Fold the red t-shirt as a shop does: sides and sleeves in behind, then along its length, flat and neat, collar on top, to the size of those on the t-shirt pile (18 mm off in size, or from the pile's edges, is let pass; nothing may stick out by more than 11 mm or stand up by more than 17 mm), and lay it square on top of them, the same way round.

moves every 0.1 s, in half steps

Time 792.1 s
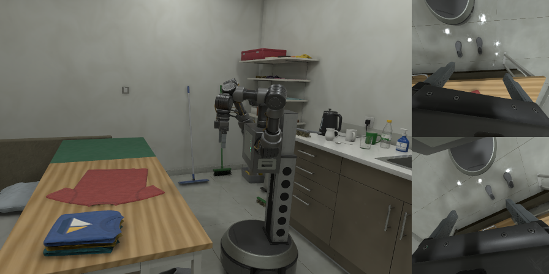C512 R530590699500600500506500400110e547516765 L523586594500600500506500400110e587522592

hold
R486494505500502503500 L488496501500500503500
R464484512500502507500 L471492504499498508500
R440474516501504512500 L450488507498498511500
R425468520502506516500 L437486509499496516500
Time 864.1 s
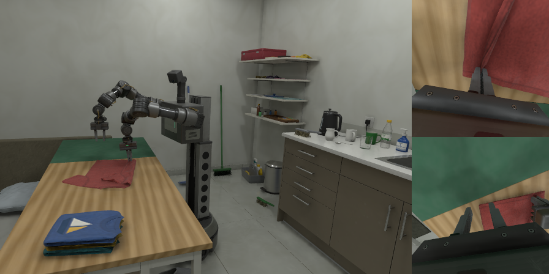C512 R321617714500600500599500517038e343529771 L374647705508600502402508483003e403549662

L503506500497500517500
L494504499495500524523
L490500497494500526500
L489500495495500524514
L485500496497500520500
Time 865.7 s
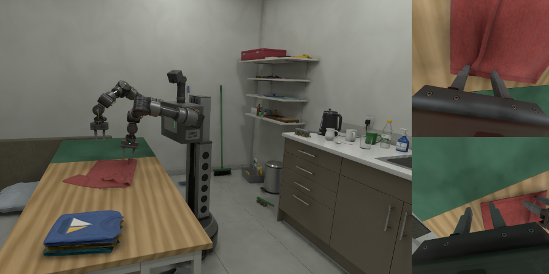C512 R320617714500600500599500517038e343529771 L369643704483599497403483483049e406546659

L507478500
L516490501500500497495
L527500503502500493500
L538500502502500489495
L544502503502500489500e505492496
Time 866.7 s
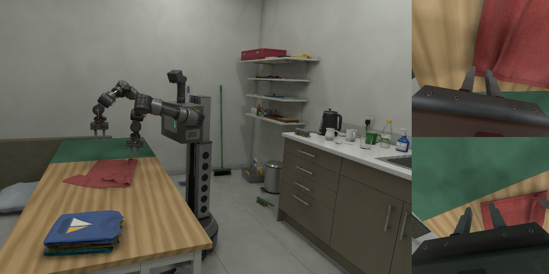C512 R320616714500600500599500517038e343529771 L380642705493600499402493482024e408544657

L500532500
L500528500
L494516499498500511500
L489504498495500521505
L486498498498500514500
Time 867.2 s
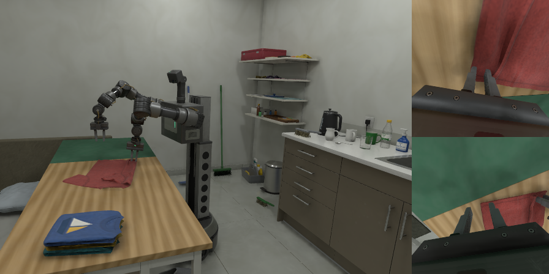C512 R320616714500600500599500517038e343529771 L379648705486599497403486483019e406548657

L486498498501500502515
L486500498501500492500
L488500497502500489510
L486500498502500489500
L489500498503500490510
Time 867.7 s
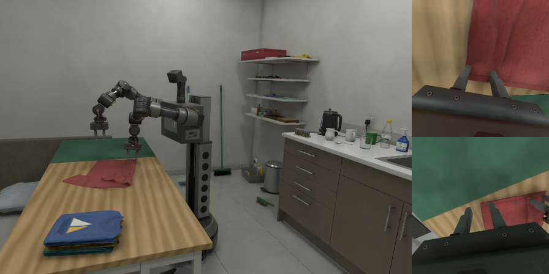C512 R320616714500600500599500517038e343529771 L376647704491600498402491482044e406549657

L489502498501500492500
L489502498501500492506
L489502498501500492500
L492502499501500494500
hold
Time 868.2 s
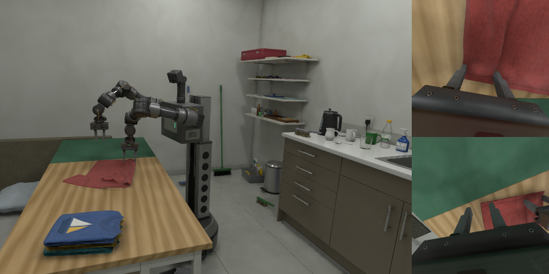C512 R320616714500600500599500517038e343529771 L373648704498600500402498482060e405550659

L500500500
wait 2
L500502500
L500504500
L503504500
L508504501
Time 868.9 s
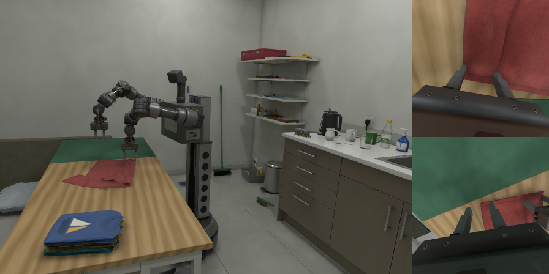C512 R320616714500600500599500517038e343529771 L373648704498600500402498482060e405550659

L511502502
L513502501
L508500501
L504496502
L501478502
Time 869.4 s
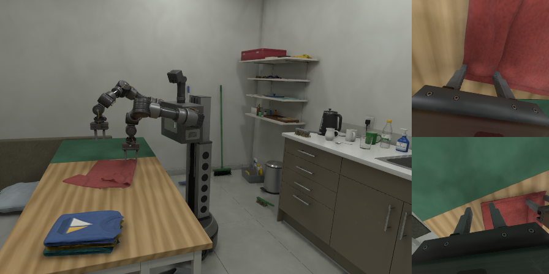C512 R320616714500600500599500517038e343529771 L375648704498600500402498482060e405550658

L500460500e510464503
L502448499
L500446497
L501444487
L498442474
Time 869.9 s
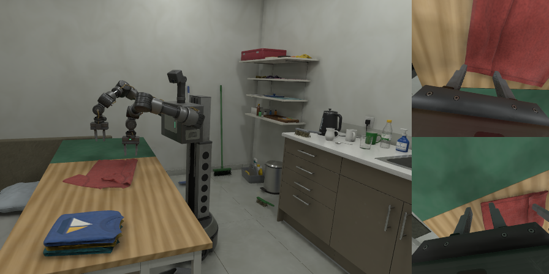C512 R320616714500600500599500517038e343529771 L375636703498600500402498482060e409540658

L500438456
R502500499 L500436438
R509500496500498500500 L502436422
R519502491 L503442409
R525502487500496500500 L503454402e557470459
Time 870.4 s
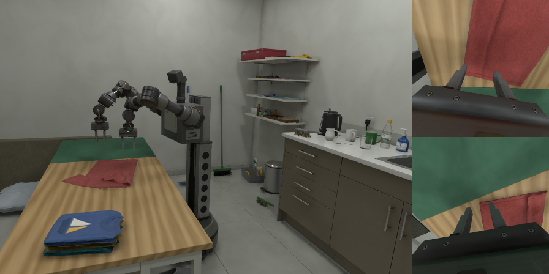C512 R322617713500600500598500518038e344529771 L376620687498600500402498482060e421531648

R528502484500496500500 L503464399e552476462
R530500483501494502500 L505478402e546488464
R534502482500494500500 L508488405e543498464
R537502480500494500500 L509494407e540502466
R539502479500494500500 L507494404500500503496e541502468
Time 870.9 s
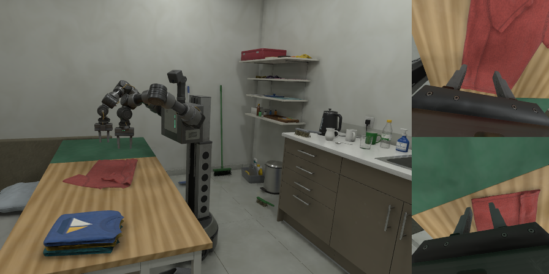C512 R330617709500600500597500523038e346528768 L377614662498600500402498483060e433528639

R541502478500494500500 L508496405498498504500
R544502478500494500500 L509496404498498504496
R544502478500494500500 L511496403496498505500
R544504478500492500500 L510496401498500507497
R544504475500492500500 L509496404498498507500
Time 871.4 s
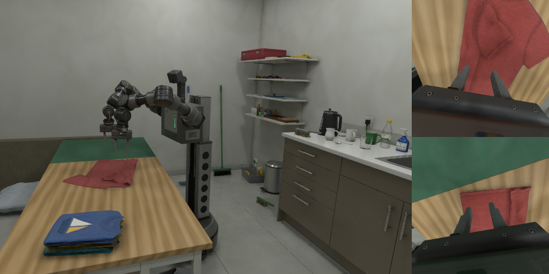C512 R341618703500600500596500528038e349528763 L379614638494600499402494482049e443530631

R542502477500494500500 L510496406498498507496
R544502478500494500500 L512498412498498507500
R540502481499494498500 L511498413498498507497e528504484
R537502480499494498500 L510498419498498507500
R534502482500494500500 L511498423498498507497
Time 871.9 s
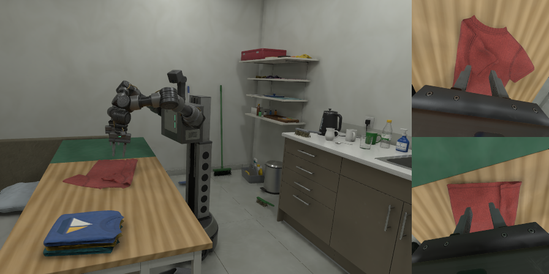C512 R351618697500600500594500534038e353529758 L382613615488599498403488480042e450531626

R533502484500494500500 L510500429499500506500
R530502483500496500497 L509500434499500506497e511522485
R525502487500496500500 L508498440499498506500
R522502489 L510500449498498504500
R512500493 L505500469
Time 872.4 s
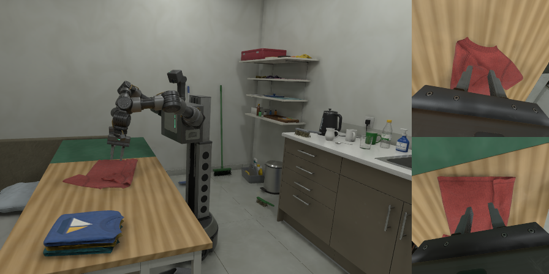C512 R358619693500600500593500537035e357529754 L384613598484599497404483479036e453536623

L502498489498500501500
hold
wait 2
L500500500
hold
hold
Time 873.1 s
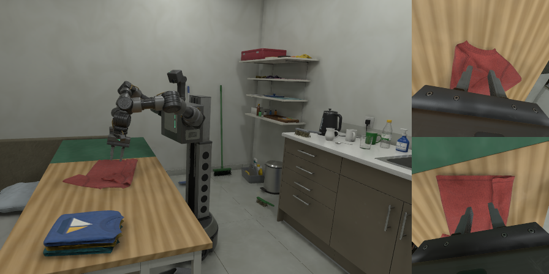C512 R359619693500600500593500537035e357529753 L384613597483599497404483480036e453536623

B501500499
B509500489
B523499472
L491502501 B538498455
R487508502 L484506502 B547498445
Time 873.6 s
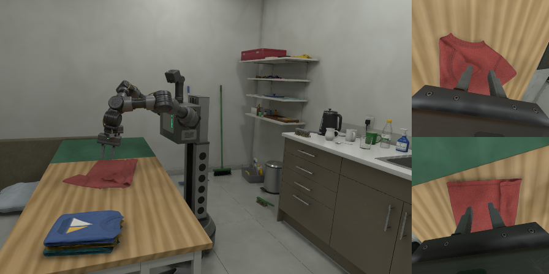C512 R347618697499600500595501530035e349529757 L365612599482598498403482487036e435536620

B547498447
B540498453
B526499469
R511492502 L511492502 B510500488
R514492499 L516492498
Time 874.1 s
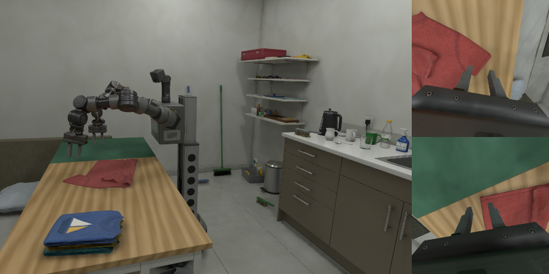C512 R320620706501600500599499517035e333529766 L324613607484599500401484500036e399536617

hold
hold
hold
L491506501
hold
